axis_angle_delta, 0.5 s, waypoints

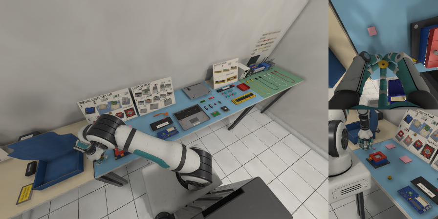R 427 501 42, 0 0 -100, -91 -43 0, 20, tips 0 -18 146, 17 -6 146, 11 15 146, -11 15 146, -17 -5 145. Base. Camera 13 161 916, 59 -25 -77, -39 -92 0

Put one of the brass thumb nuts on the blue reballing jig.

position: 1.0 -6.7 5.2; rotation: -0.02 0.01 1.00 5.5; gripper: 0.6; thumb: 0.0 0.8 -0.4; index: -1.1 0.4 -0.5; middle: -0.6 -0.9 -0.5; ring: 0.7 -0.9 -0.6; little: 0.9 0.3 -0.4
base: 0.0 0.0 0.0
